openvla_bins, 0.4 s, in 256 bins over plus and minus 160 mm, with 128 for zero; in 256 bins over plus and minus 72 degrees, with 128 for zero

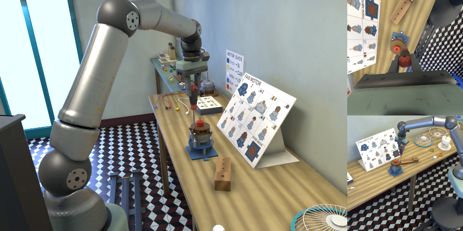R 74 -90 1068, 7 92 38, -83 26 -49, 29. Base. Camera 610, -7 -92 -38

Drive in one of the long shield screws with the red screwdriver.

130 127 129 123 51 97 48 128 128 128
